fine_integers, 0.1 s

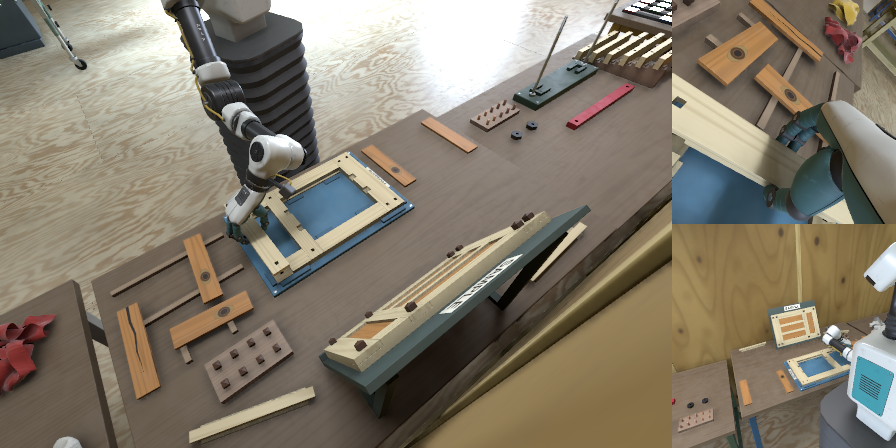R 476 -476 893, 0 1 -100, -26 -97 0, 39, tips 14 19 124, 23 73 125, 6 73 125, -10 42 56, -22 41 51. Base. Camera 988 -704 1560, -43 44 -79, 77 63 -6
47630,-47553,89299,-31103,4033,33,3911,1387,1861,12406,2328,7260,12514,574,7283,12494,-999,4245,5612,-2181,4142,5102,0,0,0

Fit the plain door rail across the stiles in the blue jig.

47231,-47022,88192,-31158,3900,-58,2426,1503,3871,11937,2239,6252,12317,574,6283,12294,-1012,4271,5600,-2111,4062,5184,-4,-17,-1
